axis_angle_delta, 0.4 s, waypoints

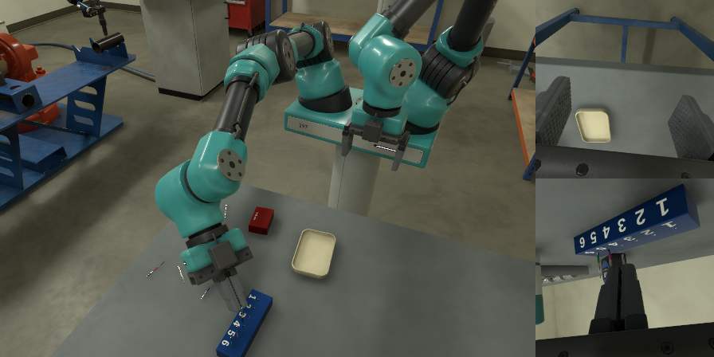R 897 53 64, 35 66 -67, -89 46 -1, 1. L 511 142 138, 0 0 -100, 0 100 0, 94. Camera 1166 261 574, -69 -38 -62, -48 88 0

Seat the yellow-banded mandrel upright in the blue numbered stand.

right position: 0.0 0.0 -0.4; rotation: -0.66 -0.40 0.64 0.1; gripper: 0.0
left position: 0.0 0.0 0.0
